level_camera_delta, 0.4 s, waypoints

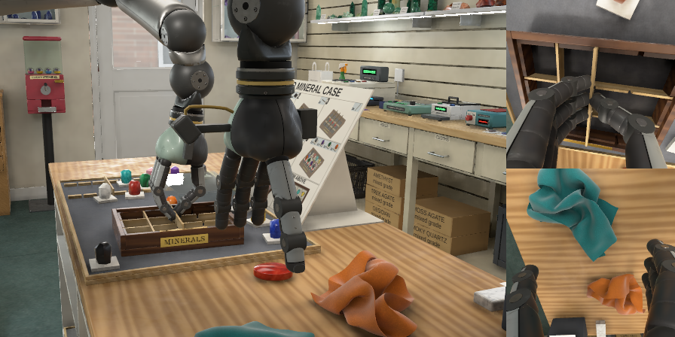R 14 197 587, 1 100 0, -38 1 93, 126, tips 0 -75 145, 23 74 147, 0 74 147, -23 74 147. L -139 288 990, -15 99 -4, 94 15 32, 0, tips 0 8 144, 23 -6 146, 0 -7 146, -23 -7 146. Base. Camera 345, 0 21 98, 100 -1 0

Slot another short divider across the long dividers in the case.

R500500499i500500500m500500500r500500500 L500515500499500500500t500473482i500517491m500516493r500517491 B500500500
